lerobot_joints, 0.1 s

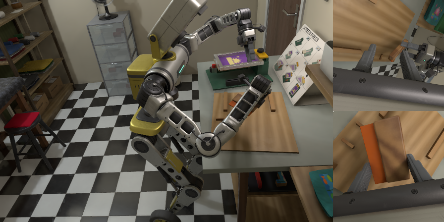R joints 61 24 -47 99 92 -100 -84, 404 -24 140, -23 51 -83, 52 78 33, 69. L joints 95 70 -67 120 -68 78 -104, 395 185 265, 26 -52 -81, 28 -76 58, 49. Torso joints 345. Base. Camera 466 -1007 836, -34 74 -58, 94 32 -13
{"right_j1.pos": 60.7, "right_j2.pos": 24.2, "right_j3.pos": -47.1, "right_j4.pos": 98.6, "right_j5.pos": 92.4, "right_j6.pos": -99.5, "right_j7.pos": -84.3, "right_grip.pos": 63, "left_j1.pos": 95.3, "left_j2.pos": 69.6, "left_j3.pos": -67.2, "left_j4.pos": 119.7, "left_j5.pos": -68.0, "left_j6.pos": 77.5, "left_j7.pos": -104.3, "left_grip.pos": 45, "t1.pos": 345.0, "forward.pos": 0.0, "left.pos": 0.0, "turn_left.pos": 0.0}

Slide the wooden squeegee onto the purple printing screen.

{"right_j1.pos": 62.0, "right_j2.pos": 22.4, "right_j3.pos": -46.1, "right_j4.pos": 95.1, "right_j5.pos": 94.2, "right_j6.pos": -100.3, "right_j7.pos": -93.7, "right_grip.pos": 54, "left_j1.pos": 90.7, "left_j2.pos": 66.3, "left_j3.pos": -66.7, "left_j4.pos": 120.1, "left_j5.pos": -64.8, "left_j6.pos": 71.9, "left_j7.pos": -109.3, "left_grip.pos": 45, "t1.pos": 345.0, "forward.pos": -0.1, "left.pos": 0.0, "turn_left.pos": 0.0}
